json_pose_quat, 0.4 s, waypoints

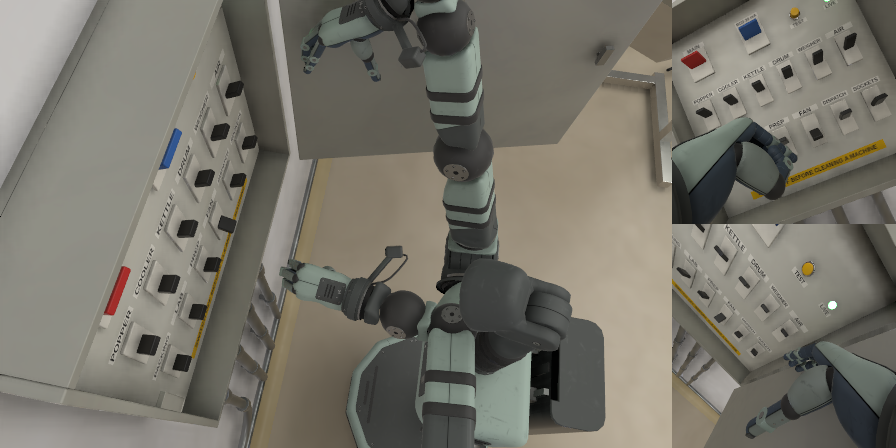R 356 -301 1545, 0 0 -100, 100 0 0, 81, tips 13 -10 103, 18 89 104, 3 90 105, -11 90 102. L 391 -65 1340, 64 -40 -66, -76 -21 -61, 0, tips 18 -37 68, 15 -40 105, 5 -37 62, -8 -34 55. Camera 270 189 2125, 8 -39 -92, -98 -19 0
{"right": {"position": [0.356, -0.301, 1.545], "rotation": [0.001, 0.707, 0.707, 0.000], "gripper": 0.081, "thumb": [0.013, -0.010, 0.103], "index": [0.018, 0.089, 0.104], "middle": [0.003, 0.090, 0.105], "ring": [-0.011, 0.090, 0.102]}, "left": {"position": [0.391, -0.065, 1.340], "rotation": [0.081, -0.662, 0.625, -0.405], "gripper": 0.000, "thumb": [0.018, -0.037, 0.068], "index": [0.015, -0.040, 0.105], "middle": [0.005, -0.037, 0.062], "ring": [-0.008, -0.034, 0.055]}}

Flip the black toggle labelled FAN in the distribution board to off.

{"right": {"position": [0.359, -0.303, 1.543], "rotation": [0.000, 0.707, 0.707, 0.000]}, "left": {"position": [0.380, -0.058, 1.343], "rotation": [0.081, -0.664, 0.626, -0.402], "thumb": [0.018, -0.038, 0.068], "index": [0.015, -0.040, 0.104], "middle": [0.005, -0.036, 0.062]}}
